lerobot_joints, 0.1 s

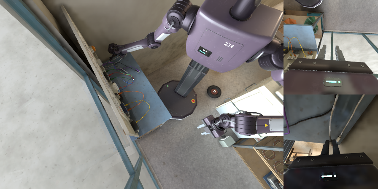R joints -4 24 49 52 21 -88 112, 120 -641 44, -45 7 -89, -14 -99 -1, 11. L joints 63 66 -77 126 -70 -24 115, 407 196 284, 26 -14 -96, 48 88 0, 30. Torso joints 935. Base. Camera 632 -44 1125, -24 -21 -95, -56 83 -4
{"right_j1.pos": -3.6, "right_j2.pos": 23.5, "right_j3.pos": 49.5, "right_j4.pos": 52.1, "right_j5.pos": 21.5, "right_j6.pos": -87.5, "right_j7.pos": 112.1, "right_grip.pos": 10, "left_j1.pos": 62.7, "left_j2.pos": 65.9, "left_j3.pos": -77.1, "left_j4.pos": 126.5, "left_j5.pos": -70.4, "left_j6.pos": -23.9, "left_j7.pos": 114.7, "left_grip.pos": 27, "t1.pos": 935.0, "forward.pos": 0.0, "left.pos": 0.0, "turn_left.pos": 0.0}

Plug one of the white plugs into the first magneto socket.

{"right_j1.pos": -6.0, "right_j2.pos": 21.4, "right_j3.pos": 51.2, "right_j4.pos": 60.8, "right_j5.pos": 20.1, "right_j6.pos": -90.9, "right_j7.pos": 107.2, "right_grip.pos": 0, "left_j1.pos": 62.7, "left_j2.pos": 65.9, "left_j3.pos": -77.1, "left_j4.pos": 126.4, "left_j5.pos": -70.4, "left_j6.pos": -23.9, "left_j7.pos": 114.6, "left_grip.pos": 27, "t1.pos": 935.1, "forward.pos": -0.1, "left.pos": 0.1, "turn_left.pos": 0.0}
